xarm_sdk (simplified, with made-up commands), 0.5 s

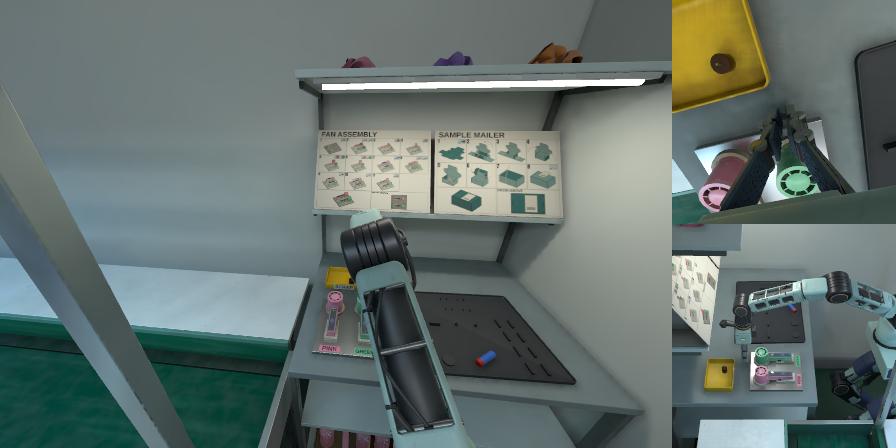R 653 8 38, 0 0 -100, -13 -99 0, 8. Camera 12 132 605, 91 -3 -42, -3 -100 0
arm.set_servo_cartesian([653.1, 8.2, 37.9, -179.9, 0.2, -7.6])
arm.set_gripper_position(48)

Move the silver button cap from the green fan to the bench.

arm.set_servo_cartesian([653.0, 7.9, 21.4, -179.9, 0.0, -7.7])
arm.set_gripper_position(0)
